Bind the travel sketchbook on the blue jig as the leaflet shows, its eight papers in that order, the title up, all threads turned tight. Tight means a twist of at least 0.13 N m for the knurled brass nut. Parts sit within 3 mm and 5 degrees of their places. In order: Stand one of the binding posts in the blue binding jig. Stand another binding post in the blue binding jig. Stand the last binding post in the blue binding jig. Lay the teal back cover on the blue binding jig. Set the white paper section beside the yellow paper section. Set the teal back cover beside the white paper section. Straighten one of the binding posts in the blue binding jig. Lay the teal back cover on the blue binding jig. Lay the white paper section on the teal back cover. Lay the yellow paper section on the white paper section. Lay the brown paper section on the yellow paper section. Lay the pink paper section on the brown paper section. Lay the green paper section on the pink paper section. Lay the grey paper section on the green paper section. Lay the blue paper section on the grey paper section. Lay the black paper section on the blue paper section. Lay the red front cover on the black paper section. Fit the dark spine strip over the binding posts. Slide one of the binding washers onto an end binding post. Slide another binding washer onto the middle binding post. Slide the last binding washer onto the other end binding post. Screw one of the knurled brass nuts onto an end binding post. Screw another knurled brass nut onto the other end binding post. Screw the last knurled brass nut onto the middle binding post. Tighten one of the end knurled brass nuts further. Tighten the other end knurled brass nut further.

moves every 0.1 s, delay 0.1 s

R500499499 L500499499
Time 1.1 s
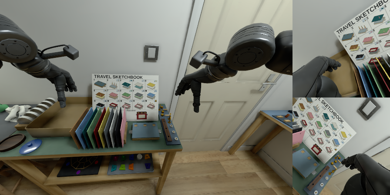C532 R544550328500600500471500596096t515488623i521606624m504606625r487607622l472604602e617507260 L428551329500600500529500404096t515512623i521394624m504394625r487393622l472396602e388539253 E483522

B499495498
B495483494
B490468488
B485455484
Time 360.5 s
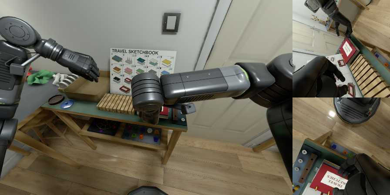C543 R515580318529549582478587456033t514523625i521571625m504571625r487571622l472573609e579530292 L442557341508591542402500518001t515465624i516442626m506456574r490460566l479461560e389564280 E504533

R513492504489512515500e524506493
R513492504490512514500
R513492504490512514500
R513493504490512514500
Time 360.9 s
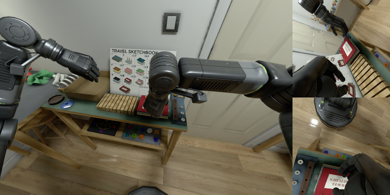C543 R519578320530566569455574450033t514523625i521571625m504571625r487571622l472573609e588533289 L442558341508591542402500518001t515465624i516442626m506456574r490460566l479461560e388564280 E504533

R513494505489512515500
R513494506490512515500
R513496507490513514500
R514498508491513514500
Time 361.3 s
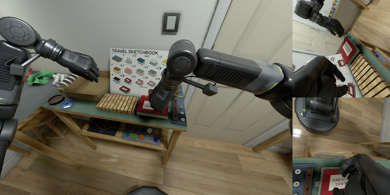C543 R523576321525580555434556450033t514523625i521571625m504571625r487571622l472573609e596537287 L442558341508591542402500518001t515465624i516442626m506456574r490460566l479461560e388564280 E504533

R514501510491513514500
R514503511491513515500
R514504512491514514500
R514505512492514514500
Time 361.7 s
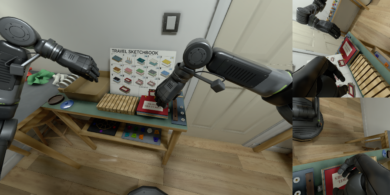C543 R528577325518590540417536457033t514523625i521571625m504571625r487571622l472573609e603543283 L442558341508591542402500518001t515465624i516442626m506456574r490460566l479461560e388564280 E504533

R514505512492514514500
R515506512492514514500
R514505512492514514500
R514506512492514514500e512512490
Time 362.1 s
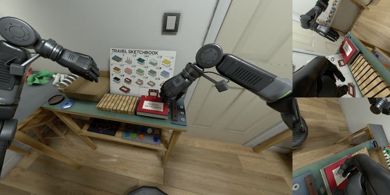C543 R532579329507596527406515471033t514523625i521571625m504571625r487571622l472573609e609549280 L442558341508591542402500518001t515465624i516442626m506456574r490460566l479461560e388564280 E504533

R514506513491514514500
R515506512491514514500
R514506512492514514500
R514506512492514514500
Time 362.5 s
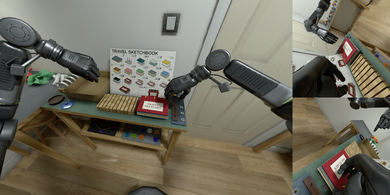C543 R537582334493598516401494488033t514523625i521571625m504571625r487571622l472573609e613554276 L442558341508591542402500518001t515465624i516442626m506456574r490460566l479461560e388564280 E504533

R514507512492514514500
R514510511492513513500
R512521509493512511500
R509533507495509509500
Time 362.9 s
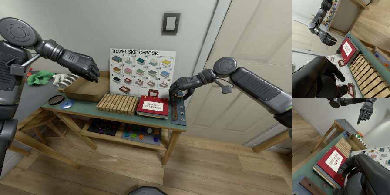C543 R541585338477597508403477508033t514523625i521571625m504571625r487571622l472573609e617560272 L442558341508591542402500518001t515465624i516442626m506456574r490460566l479461560e388564280 E504533

R506538504497505505500e503519493
R502532501499502502500
R500518499
hold
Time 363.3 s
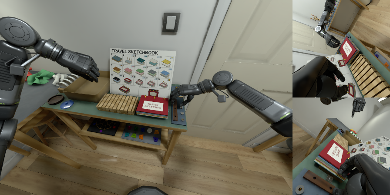C543 R544598340470595505406469517033t514523625i521571625m504571625r487571622l472573609e618567269 L442557341508591542402500518001t515465624i516442626m506456574r490460566l479461560e388564279 E504533

hold
R500499499
hold
hold
hold
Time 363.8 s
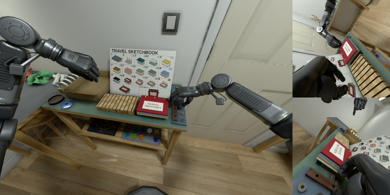C543 R544600340470595505406469517033t514523625i521571625m504571625r487571622l472573609e618568269 L442557341508591542402500518001t515465624i516442626m506456574r490460566l479461560e388564280 E504533

R499499499
hold
hold
hold
R501500508500500497500
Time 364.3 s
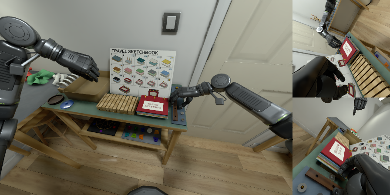C543 R543600340470595505406469517033t514523625i521571625m504571625r487571622l472573609e618568269 L442557341508591542402500518001t515465624i516442626m506456574r490460566l479461560e388564280 E504533

R503502517499500494500
R503503523499500492500
R503504523498500492500
R502505518499500493500
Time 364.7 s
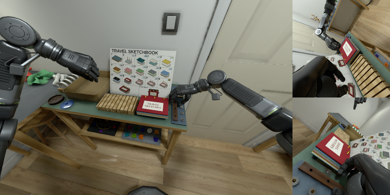C543 R544601347477597504404477518033t514523625i521571625m504571625r487571622l472573609e614566274 L442557341508591542402500518001t515465624i516442626m506456574r490460566l479461560e388564279 E504533

R502506512500500495500
R502509505
R501510501500500499500
hold
